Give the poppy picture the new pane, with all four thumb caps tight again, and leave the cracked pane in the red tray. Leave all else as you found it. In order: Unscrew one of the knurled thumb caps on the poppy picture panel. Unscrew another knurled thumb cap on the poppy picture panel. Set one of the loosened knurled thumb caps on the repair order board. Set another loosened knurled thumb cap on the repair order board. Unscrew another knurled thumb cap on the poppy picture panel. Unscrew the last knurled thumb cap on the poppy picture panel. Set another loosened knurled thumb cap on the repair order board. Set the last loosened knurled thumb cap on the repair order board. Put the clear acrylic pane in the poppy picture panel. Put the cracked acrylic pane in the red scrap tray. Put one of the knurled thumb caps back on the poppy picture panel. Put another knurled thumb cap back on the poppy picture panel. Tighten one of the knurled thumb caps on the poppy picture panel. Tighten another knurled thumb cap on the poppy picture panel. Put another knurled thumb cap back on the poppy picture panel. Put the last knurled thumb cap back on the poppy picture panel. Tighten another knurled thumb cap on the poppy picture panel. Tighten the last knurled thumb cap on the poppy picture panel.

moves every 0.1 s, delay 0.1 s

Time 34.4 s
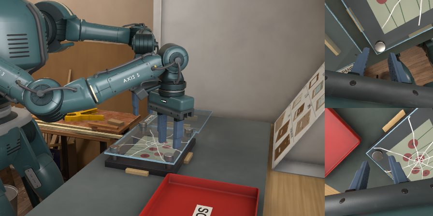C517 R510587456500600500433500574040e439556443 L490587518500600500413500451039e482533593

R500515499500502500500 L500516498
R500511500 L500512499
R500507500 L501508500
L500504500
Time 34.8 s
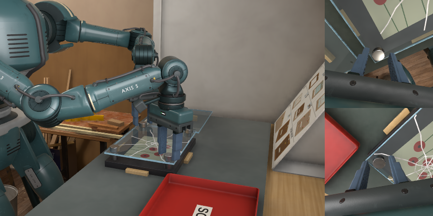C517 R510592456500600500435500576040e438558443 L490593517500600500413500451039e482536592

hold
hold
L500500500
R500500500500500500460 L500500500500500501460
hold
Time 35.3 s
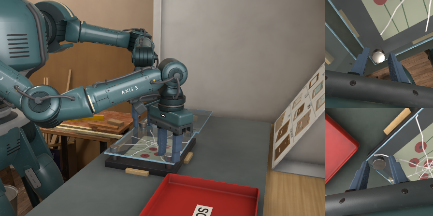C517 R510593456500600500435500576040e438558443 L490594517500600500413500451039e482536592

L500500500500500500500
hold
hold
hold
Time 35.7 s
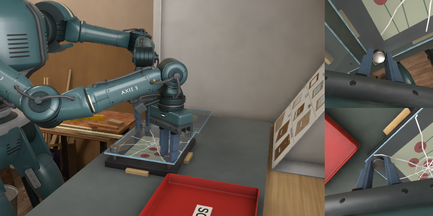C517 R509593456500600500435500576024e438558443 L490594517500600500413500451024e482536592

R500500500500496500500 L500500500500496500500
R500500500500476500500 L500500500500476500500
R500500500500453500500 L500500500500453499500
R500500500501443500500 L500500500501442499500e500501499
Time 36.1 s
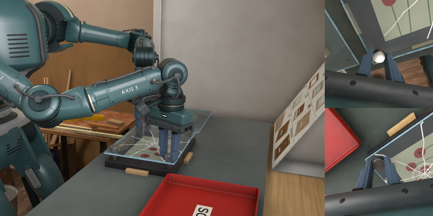C517 R509593456500600500413500548023e438557442 L490594517500600500436500423024e481538592

R500500500501441500500 L499500500501441500500
R500500500501440499500 L499500500501441500500
R500500500501441499500e502491489 L499500499501441499500
R500500500501442500500 L499500499501441499500
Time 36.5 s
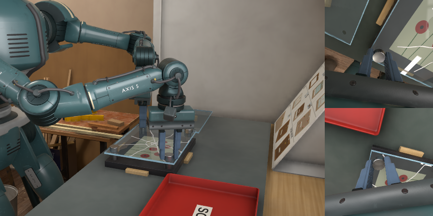C517 R509593456500600500407500463023e438554437 L490594517500600500519500402024e481539592

R500500500501441500500 L499500499501441500500
R500500500501441499500 L499500499500441500500
R500500500501441499500 L500500499500441500500
R500500500501441500500 L500500499501442500500e499505499
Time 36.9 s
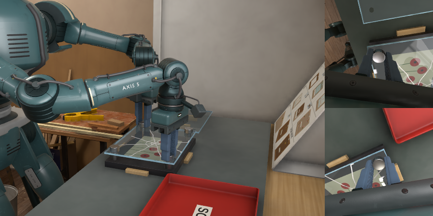C517 R509593456500600500470500404023e438551435 L490594517500600500588500453024e480543592

R500500500501441500500 L500500499501442500500
R500500500501441500500 L500500498500441500500
R500500500501441500500 L500500498500441499500
R500500500501441500500 L500500498500441499500e499505498
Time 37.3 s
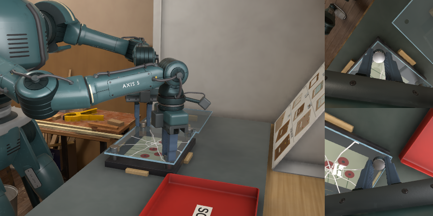C517 R509593456500600499555499417023e438548433 L489594517500600500592500538024e479546592

R500500500501441500500 L500500498500441499500
R500500500502442500500 L501500499500441499500
R500500500501441500500e501491495 L501500499501441499500
R500500500501441500500 L501500499501441499500
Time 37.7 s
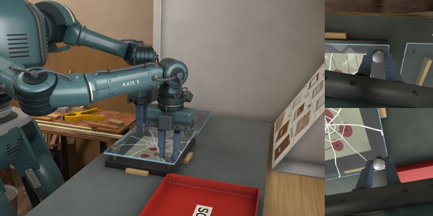C517 R509593456500600500600500491023e439545431 L489594517499600500528500596024e478549591

R500500500501442500500 L501500499501442499500
R500500500500440500500 L501500499501441499500
R500500500501441500500 L501500499501441499500e497509497
R500500500501441499500 L501500499501441499500e501498499
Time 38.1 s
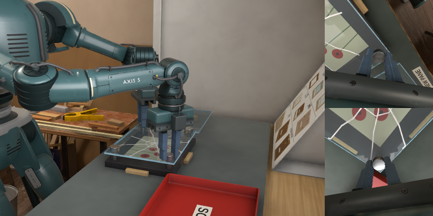C517 R509593456500600500570500571023e439543430 L489594517500600500444500583024e477553590

R500500500501445499500 L501500499501445499500
R500500500501465500500 L501500500500465499500
R500500500501487500500 L501500500500487499500
hold
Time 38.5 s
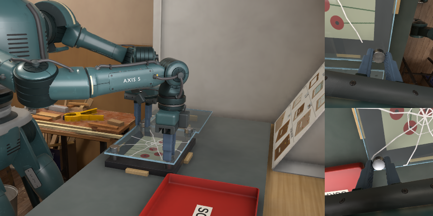C517 R509593456500600500525500597023e439542430 L489593517500600500410500543024e477553590

hold
R500500500500500500512 L500500500500500500512
hold
hold
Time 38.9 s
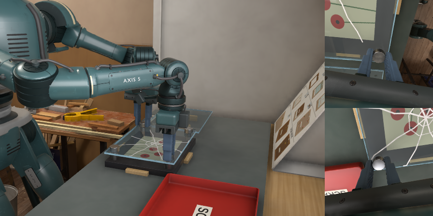C517 R509593456500600500525500597032e439542430 L490593517500600500410500543033e477553590

hold
R500500500500505500500 L500500500500504500500
R500500500500525500500 L500500500500525500500e503493502
R500500500500546500500 L500500500500547500500
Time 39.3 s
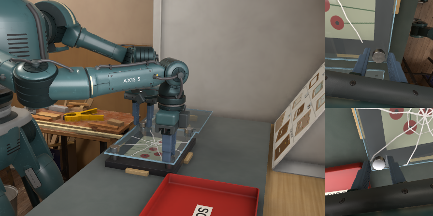C517 R509593456500600500540500592035e439542430 L489594517500600500417500556036e477552590

R500500500500557500500 L500500500500557500500
R500500500499559500500e501502502 L500500500499558501500
R500500500499559501500 L500500500499559501500
R500500500500559501500 L501500500500559501500
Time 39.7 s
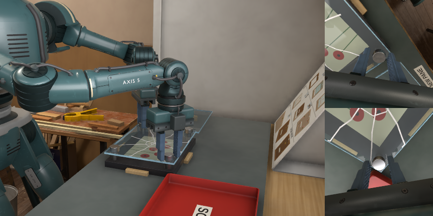C517 R510593456500600500596500529035e439544431 L490594517500600500490500599036e479548591

R500500500500559500500 L500500500500559500500e503490501
R500500500499559500500 L500500500500559500500
R500500500499558501500 L500500500500558501500
R500501500499559501500 L500500500500559501500
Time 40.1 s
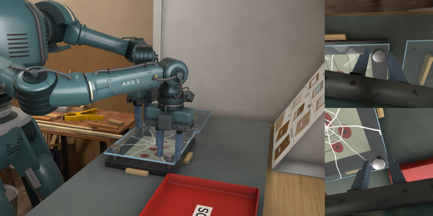C517 R510593456500600500583500444035e439547432 L490594517500600500571500571036e480544591

R500500500499559500500 L500500500499559501500
R500500500499559500500e499504502 L500500500499559501500e502490502
R500500500500559500500 L500500500500559500500
R500500500500559500500 L500499500500559500500
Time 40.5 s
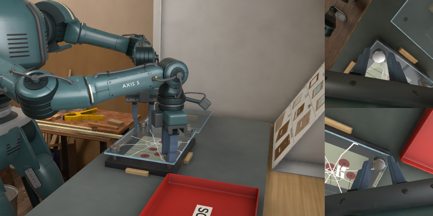C517 R510593456500600500508500400035e438549434 L490594517500600500599500489036e481541592

R500500500500558501500 L500500500500558501500
R500500500499558501500 L500500500499558501500
R500500500499559501500 L500500500499559501500
R500500500499559500500 L500500500499559500500e502491500
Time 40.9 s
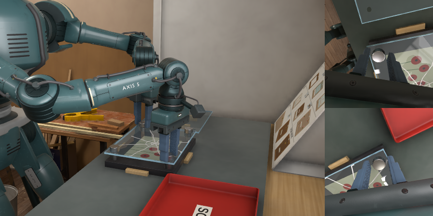C517 R510593456500600500429500430035e438552437 L490594517500600500555500417036e481539592

R500501500499559500500e499506504 L500500500499559500500
R500500500499559500500 L500500500500559500500
R500499500500559500500 L500500500500559500500
R500500500500559500500 L500500500500559501500
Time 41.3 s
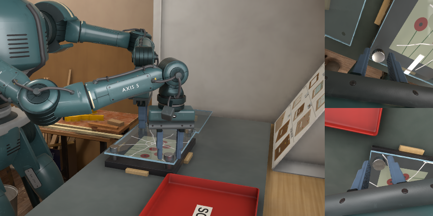C517 R510593456500600500401500511035e438555439 L490594517500600500470500405036e482536592

R500501500499559500500 L500500500500559501500
R500500500499555501500 L500500500499555501500
R500500501500534501500 L500500500499535500500
R500500500500512500500
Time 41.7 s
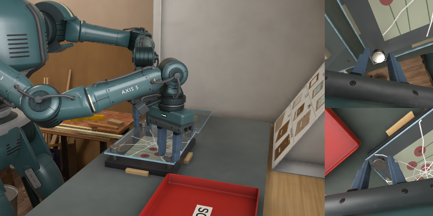C517 R510593456500600501434499575035e438558443 L490594517500600500414500449036e482535592

L500500500500502500500
hold
hold
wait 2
R500500500500500500464 L500500500500500500464
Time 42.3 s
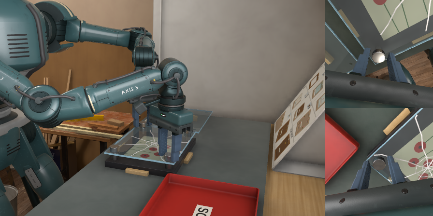C517 R509593456500600500435500576035e438558443 L490594517500600500413500451036e482535592

hold
hold
hold
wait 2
R500500500500487500500e500496495 L500500500500487500500e500497500
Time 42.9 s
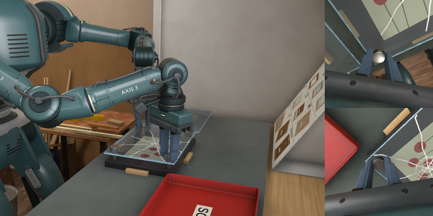C517 R509593456500600500435499576024e438558443 L490594517500600500413500451023e482535592

R500500500500463499500 L500500500500463500500
R500500500500447499500 L500500500501447500500
R500500500500442500500 L500500500501441499500
R500500500501441500500 L500500500501441499500
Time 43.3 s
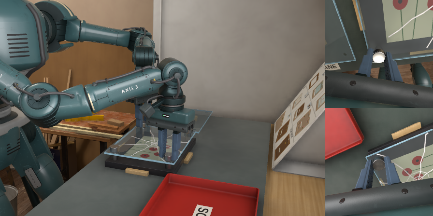C517 R509593456500600500404500528024e438555440 L490594517500600500454500411023e482536592

R500500500501441500500 L500500500501441499500e500503499
R500500500501442500500 L500500499501441499500
R500500500501441500500e501491492 L500500499501441500500
R500500500501441499500 L500500499501441500500
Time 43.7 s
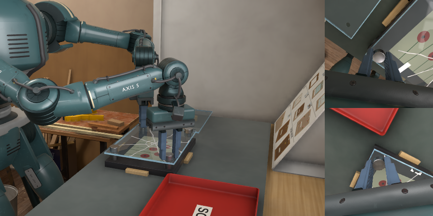C517 R509593456500600500417500444024e438552436 L490594517500600500540500408023e481538592

R500500500501441499500 L500500499501441500500
R500500500501441500500 L500500499501441499500
R500500500501441500500 L500500499500441499500
R500500500501441500500 L500500499500441500500e499504499
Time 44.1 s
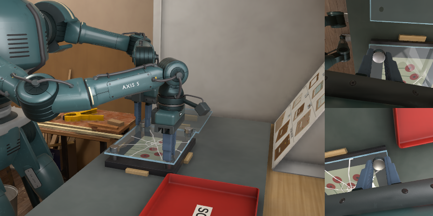C517 R510593456500600500492500400024e438549434 L490593517500600500596500473023e480541592

R500500500501441500500 L500500499500441499500
R500500500501441500500 L500500499500441499500
R500500500501441500500e500492494 L500500499500441499500
R500500500501441500500 L501500499501441499500
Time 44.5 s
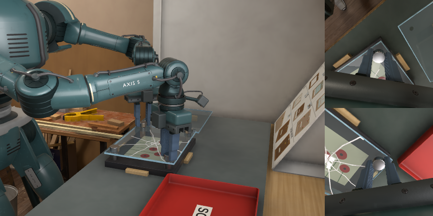C517 R510593456500600499572499431024e439546432 L489593517500600500582500558023e480544592

R500500500501441500500 L501500499501441499500
R500500500501441500500 L501500499500441499500e498507499
R500500500501440500500 L501500499500440499500
R500500500501441500500 L501500499501441499500
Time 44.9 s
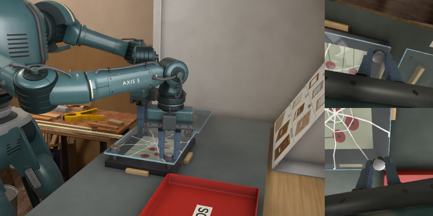C517 R509593456500600499600500501024e439545431 L489593517499600500518500598023e479547591

R500500500501442500500 L501500499501442499500
R500500500501441500500 L501500499501441499500e498506498
R500500500501441500500 L501500500501441499500
R501500500501454500500 L501500500501454499500
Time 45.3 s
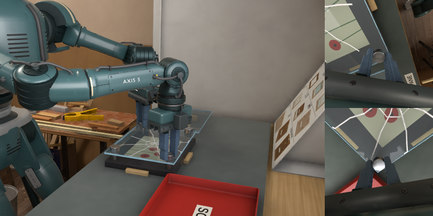C517 R509593456500600500553500585024e439542430 L489593517500600500427500568023e478551590

R501500500501478499500 L501500500500478500500
R501500500501494499500 L501500500500494500500
hold
hold
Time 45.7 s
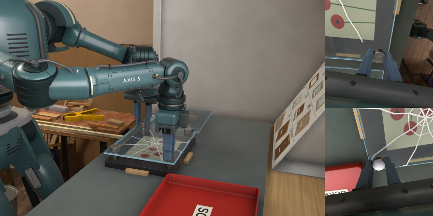C517 R509593456500600500525500597024e439542430 L489593517500600500410500543023e477552590

R500500500500500500512 L500500500500501500512
hold
hold
R500500500
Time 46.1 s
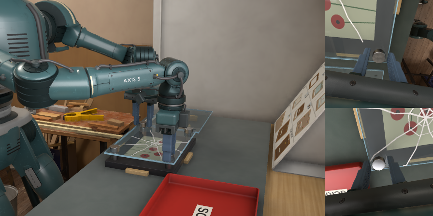C517 R509593456500600500525500597036e439542430 L490593517500600500410500543035e477552590

R500500500500514500500 L500500500500513500500
R500500500500537500500e500500499 L500500500500536500500
R500500500500553500500 L500500500500553500500
R500500500499558500500 L500500500500558501500e504489502
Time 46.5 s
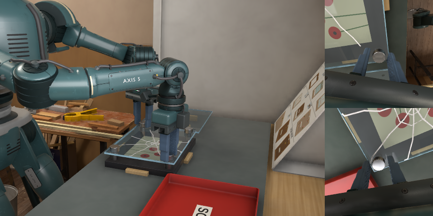C517 R510593456500600500558500582036e439542430 L490593517500600500431500572035e478551590

R500500500499558501500 L500500500500558501500
R500500500500559501500 L500500500499559501500
R500500500500560500500 L500500500499560501500
R500500500499559500500 L500500500500559500500
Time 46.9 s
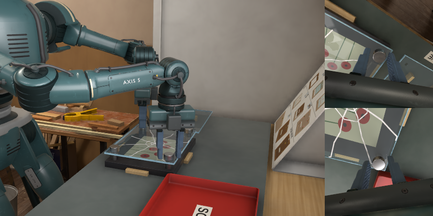C517 R510592456500600500600500496036e439545431 L490593517500600500523500597035e479546591

R500500500499558501500 L500500500500558500500e503489501
R500500500499558501500 L500500500500558501500
R500501500499559500500 L500499500499559501500
R500501500499560500500e499504502 L500500500499560501500
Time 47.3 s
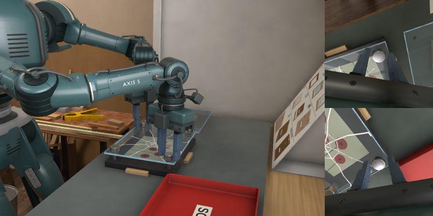C517 R510592456500600500569500427036e439547433 L490593517500600500585500553035e480543592

R500500500500559500500 L500500500500559500500
R500499500500559500500 L500500500500559500500
R500500500500558501500 L500500500500558501500
R500500500499559501500 L500500500500559501500e502492501
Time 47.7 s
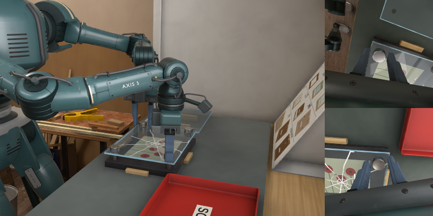C517 R510592456500600500476500403036e438550435 L490593517500600500591500458035e481540592

R500501500499559500500 L500500500499559500500
R500500500499559500500 L500500500499559500500
R500499500500559500500e499506505 L500500500500559501500
R500500500500559500500 L500500500500559501500
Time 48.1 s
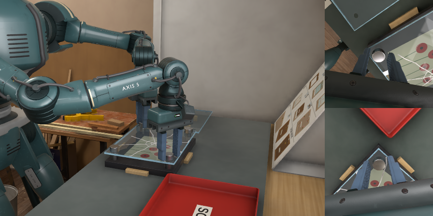C517 R510592456500600500415500447036e438553437 L490593517500600500536500407035e481538592

R500501500499559501500 L500500500499559500500
R500500501499559501500 L500500500499559500500e501493501
R500500500499559500500 L500500501500560501500
R500500499499559500500e499506505 L500500500500559501500
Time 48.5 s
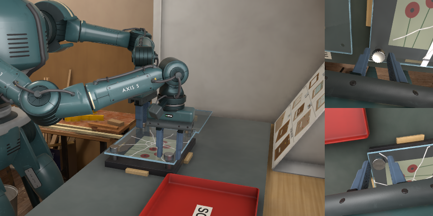C517 R510592456500600500410500543036e438556441 L490593517500600500440500420035e482535592

R500501500500546500500 L500500500499546500500
R500500501500522500500 L500500500499522500500
hold
hold
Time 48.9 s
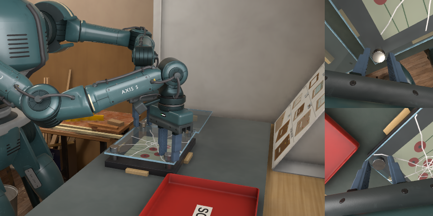C517 R510593456500600500435500576036e438557442 L490593517500600500413500451035e482535592

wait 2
R500500499500500500464 L500500500500500500464
hold
R500500500
hold
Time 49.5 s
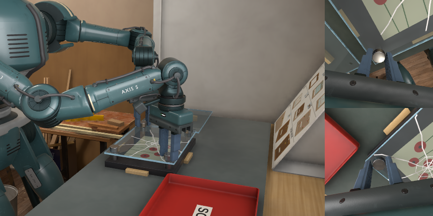C517 R509593456500600500435500576024e438557442 L490593517500600500413500451024e482535592

R500500500500496500500 L500500500500496500500
R500500500500475500500 L500499500501476500500
R500500500500453500500 L500499500501453500500e500501499
R500500500500444499500 L500499500501443499500
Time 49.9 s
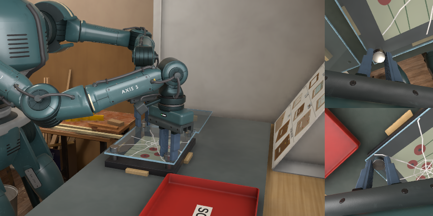C517 R509593456500600500418500557024e438556441 L490593517500600500428500431024e482535592

R500500500501441499500 L500500500501441499500
R500500500501441500500 L500500500501441499500
R500500500501441500500 L500500500501441499500
R500500500501441500500 L500500499501442499500e500502499
